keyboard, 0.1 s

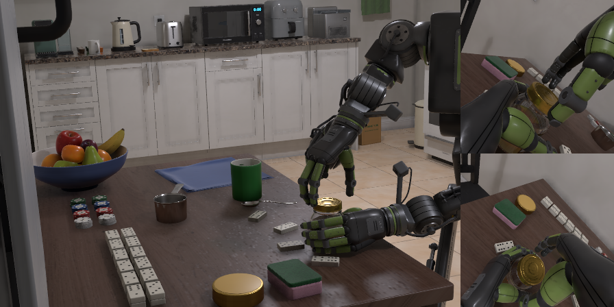R 186 395 1245, 0 100 1, -88 1 -48, 80, tips 15 -1 124, 23 94 126, 6 95 126, -10 40 66, -22 39 60. L 154 460 1252, -87 19 45, 47 12 87, 79, tips 15 8 124, 21 -86 125, 4 -86 125, -12 -87 121, -28 -88 109. Camera 507, -1 24 97, 100 4 0

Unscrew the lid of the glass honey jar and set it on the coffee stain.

R> x1 L> x4 index 0 2 0 middle 0 2 0 ring 0 2 0 little 0 2 0
